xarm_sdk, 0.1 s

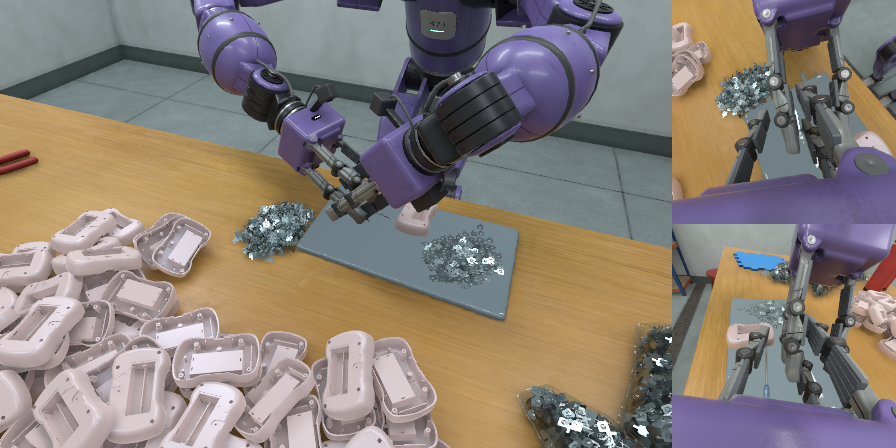R 729 45 815, 33 88 -33, 93 -36 -3, 44. L 761 22 811, -21 -62 -76, -95 31 1, 45. Camera 1264 194 1193, -73 -28 -63, -37 93 2
right.set_servo_cartesian([729.1, 45.3, 814.6, -174.1, -70.5, 63.3])
right.set_gripper_position(294)
left.set_servo_cartesian([761.1, 22.1, 811.1, 179.1, -40.6, -107.4])
left.set_gripper_position(297)

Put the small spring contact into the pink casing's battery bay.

right.set_servo_cartesian([723.2, 49.9, 818.0, -174.7, -66.6, 65.7])
right.set_gripper_position(290)
left.set_servo_cartesian([758.9, 25.0, 816.2, 179.5, -44.8, -106.7])
left.set_gripper_position(294)
